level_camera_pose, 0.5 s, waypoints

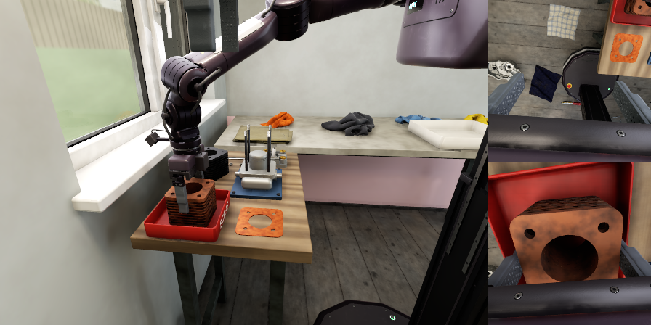R -136 321 540, 0 100 0, 17 0 98, 100. L -26 -15 290, 0 100 0, 14 0 99, 110. Base. Camera 383, -1 40 92, 100 2 0
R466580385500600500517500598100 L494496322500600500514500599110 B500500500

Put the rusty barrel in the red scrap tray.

R466581385500600500517500598110
